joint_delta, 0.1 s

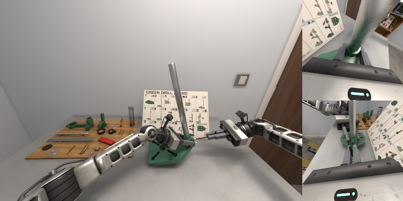R joints 58 65 -62 66 -27 82 -107, 489 -312 124, 13 95 -28, 98 -7 20, 4. L joints 59 2 -65 71 -95 38 -30, 502 -215 94, 15 -91 -39, -97 -20 9, 38. Torso joints 355. Base. Head -5 21. Camera 133 -8 447, 93 -8 -36, -8 -100 0

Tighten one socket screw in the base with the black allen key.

R526505456500523492757496 L498501501503501496496463 B500500500 E500500
